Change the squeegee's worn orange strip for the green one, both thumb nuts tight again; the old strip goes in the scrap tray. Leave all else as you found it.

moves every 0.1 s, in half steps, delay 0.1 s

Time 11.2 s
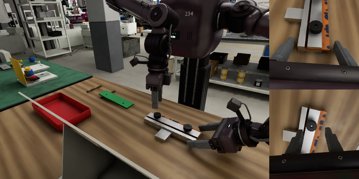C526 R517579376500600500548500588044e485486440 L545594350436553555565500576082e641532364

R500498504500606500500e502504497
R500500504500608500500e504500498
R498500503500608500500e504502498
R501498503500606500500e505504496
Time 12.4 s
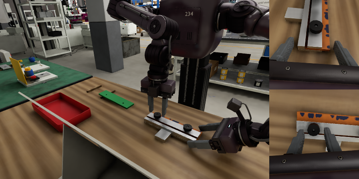C526 R518587374500600501586500449040e486494438 L545594350436553555565500576082e641532364

R500518504
hold
hold
hold
hold
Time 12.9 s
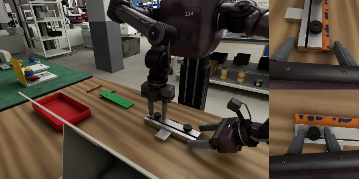C526 R518591374500600500586500449040e485497437 L545594350436553555565500576082e641532364

R498498503
R496498502e507494497 L498498503
hold
L500498504
hold
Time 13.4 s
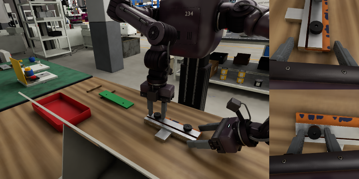C526 R517590374500600500586500449040e486496437 L544594350436553555565500576082e641532364

hold
R501500506500500500472 L501500503500500500466
hold
hold
R501500503
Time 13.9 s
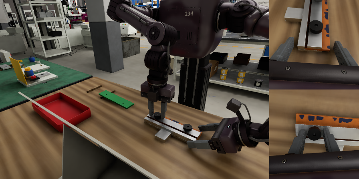C526 R517591374500600500586500449029e485496437 L545595350436553556565500576082e641532364

hold
R501500503499492502500
R501500503499456502500
R501500503500416500500
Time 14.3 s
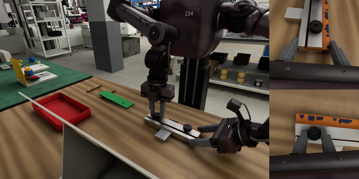C526 R517591374500600500589500455027e486496437 L545595350436553556565500576064e641532364

R501500503500396500500e522472495
R500500504500394500500
R500500504500394500500
R500500504500394500500
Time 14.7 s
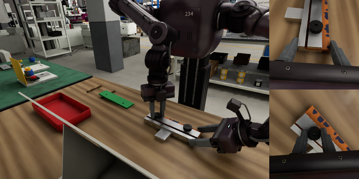C526 R517591374500600500595500530027e488490437 L545595350436553556565500576064e641532364

R500500504500394500500
R500500504500396500500e512494496
R500500504499396502500e505502496
R498500503500394500500e504502498
